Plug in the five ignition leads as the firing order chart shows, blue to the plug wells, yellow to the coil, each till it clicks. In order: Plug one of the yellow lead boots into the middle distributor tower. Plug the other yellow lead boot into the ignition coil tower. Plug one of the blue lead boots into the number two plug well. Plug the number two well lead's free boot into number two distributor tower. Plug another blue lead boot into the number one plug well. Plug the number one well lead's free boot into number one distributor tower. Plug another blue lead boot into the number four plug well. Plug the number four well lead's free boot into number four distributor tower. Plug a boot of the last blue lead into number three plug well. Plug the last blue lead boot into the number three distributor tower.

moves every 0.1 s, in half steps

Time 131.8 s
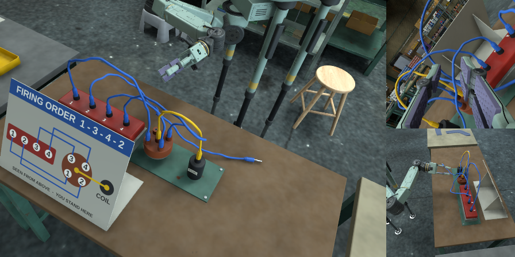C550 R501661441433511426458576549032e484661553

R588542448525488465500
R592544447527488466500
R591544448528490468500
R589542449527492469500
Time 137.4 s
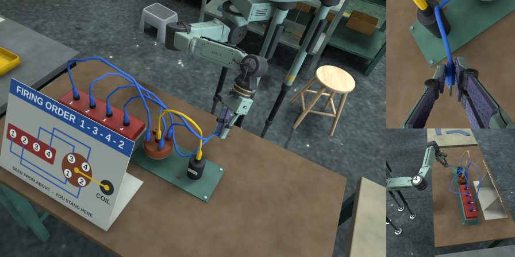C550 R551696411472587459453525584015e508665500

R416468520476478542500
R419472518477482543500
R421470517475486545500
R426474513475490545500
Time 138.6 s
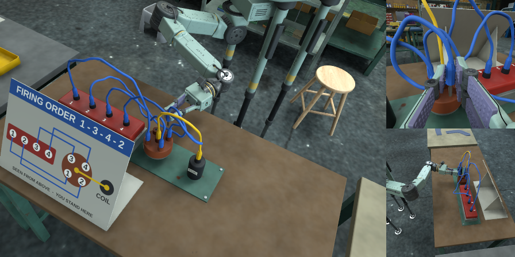C550 R506683416426507433433498574015e493660524

R460502484
R461500486
R467496489
R477492492
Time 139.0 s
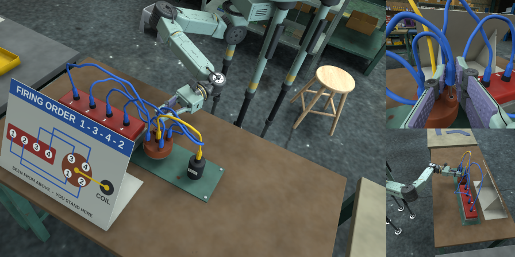C550 R498683413426506433433498574015e492660525

R487492495
R493494497
hold
hold
hold
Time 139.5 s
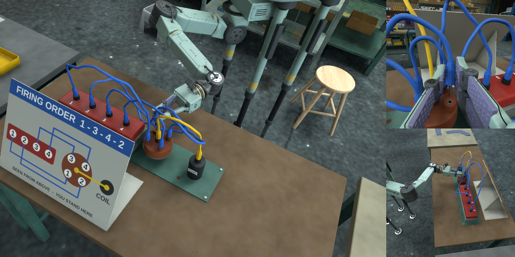C550 R497682412426506433433498574015e492660526

R500508500499500498500
R500514500498500494500
R500518500
R500518500
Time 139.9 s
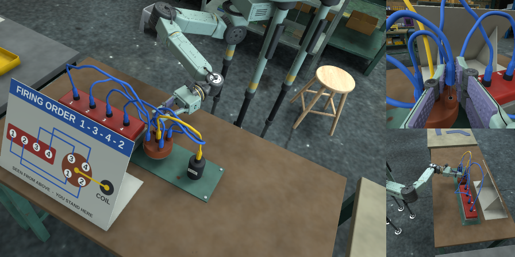C550 R497684412426507433433500574015e491662526

R500520500
R500522500
R500528500
R499532498
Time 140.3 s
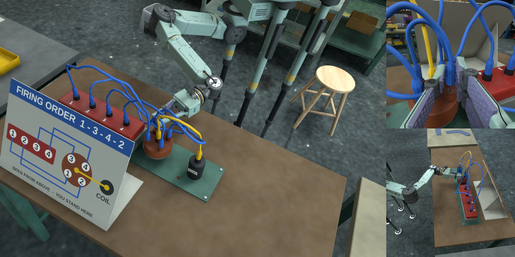C550 R497689413426507433433500574015e491664525

R499532498
R499532498
R499536498e503510490
R498538497
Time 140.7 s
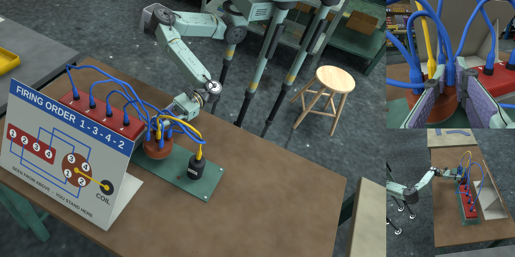C550 R497693413426505433433500574015e491666524

R499526498
hold
R498512497
R499502498
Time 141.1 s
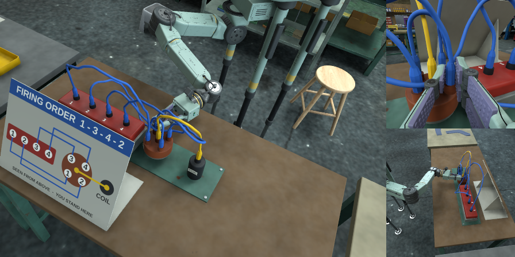C550 R497692413426506433433500574015e491666524

R499500498
R499500498
hold
hold
R499500498502500499510
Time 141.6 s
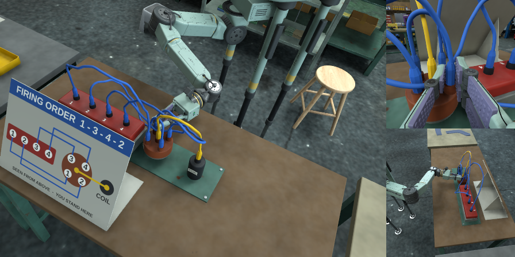C550 R497692413426507433433500574015e491666525

R499500498502500499508
hold
hold
R507498507
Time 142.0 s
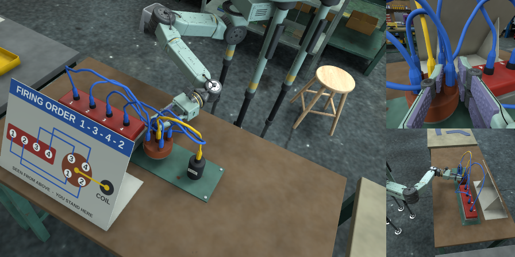C550 R497692413426508433433500574023e491666525

R521494519
R536486531
R545476539
R547468543500502500540
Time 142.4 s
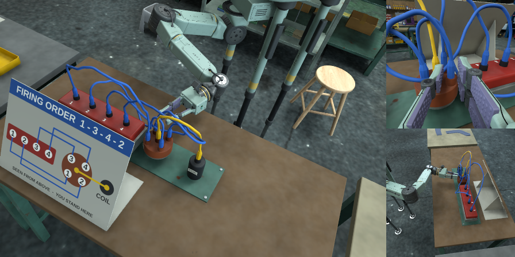C550 R505689419426508433433500574023e491664526

R548466544500502500540
R548466544498502501540
R548468544500500500540e510472500
R549466541500500500540e510472497
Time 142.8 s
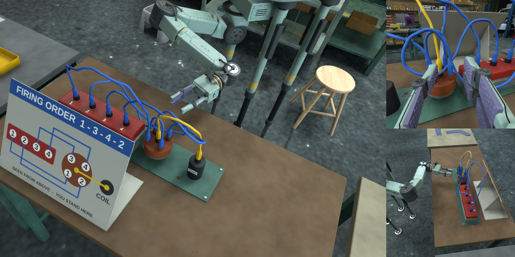C550 R515682429426508433433500574046e492659526

R550464543500500500539
R538474532
R520486518
hold
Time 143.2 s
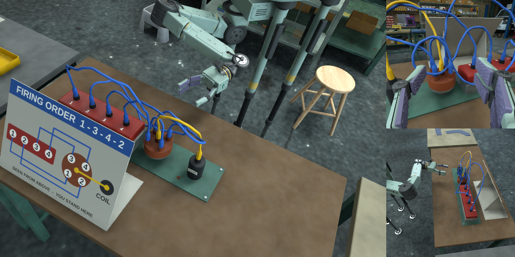C550 R521677434426508433433500574077e493656526

hold
hold
hold
hold
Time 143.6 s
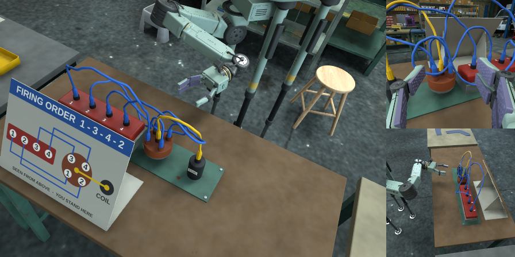C550 R521677434426508433433500574080e493656526

hold
hold
hold
hold
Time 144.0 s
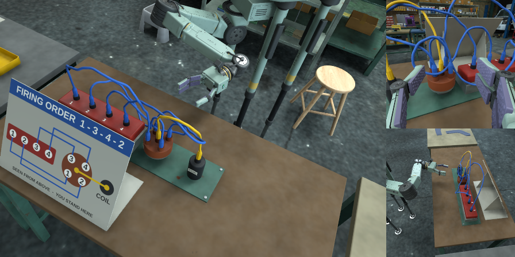C550 R521677434426508433433500574080e493656526

done
